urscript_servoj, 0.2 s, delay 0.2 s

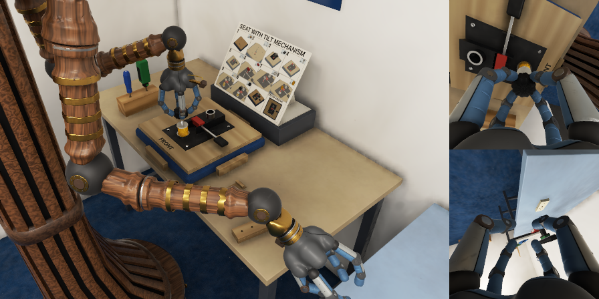R joints 2 -14 48 101 -3 -45 0, 366 -771 942, 35 -65 -67, 58 -41 70, 53, tips 0 -37 179, 36 0 179, 0 36 179, -37 0 179. L joints 76 14 -111 115 14 -110 107, 452 65 980, -1 0 -100, -41 -91 0, 45, tips 0 31 178, 32 0 178, 0 -34 178, -33 0 178. Torso joints 624. Base. Camera -158 -1012 1772, 47 62 -62, 79 -61 -2
servoj([0.0272, -0.2433, 0.8449, 1.7640, -0.0526, -0.7895, 0.0019]) # right
rq_move(185) # right
set_thumb([0.000, -0.037, 0.179]) # right
set_index([0.036, 0.000, 0.179]) # right
set_middle([0.000, 0.036, 0.179]) # right
set_ring([-0.037, 0.000, 0.179]) # right
servoj([1.3182, 0.2392, -1.9394, 2.0071, 0.2374, -1.9168, 1.8601]) # left
rq_move(196) # left
set_thumb([0.000, 0.031, 0.178]) # left
set_index([0.032, 0.000, 0.178]) # left
set_middle([0.000, -0.034, 0.178]) # left
set_ring([-0.033, 0.000, 0.178]) # left
set_torso([0.624])
set_base([0.000, 0.000, 0.0000])

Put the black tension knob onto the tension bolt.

set_thumb([0.000, -0.036, 0.179]) # right
set_index([0.037, 0.000, 0.179]) # right
servoj([1.3227, 0.2453, -1.9515, 1.9955, 0.2410, -1.9003, 1.8654]) # left
rq_move(215) # left
set_thumb([0.000, 0.017, 0.171]) # left
set_index([0.011, 0.000, 0.168]) # left
set_middle([0.000, -0.013, 0.168]) # left
set_ring([-0.012, 0.000, 0.168]) # left
set_base([0.000, 0.000, -0.0002])
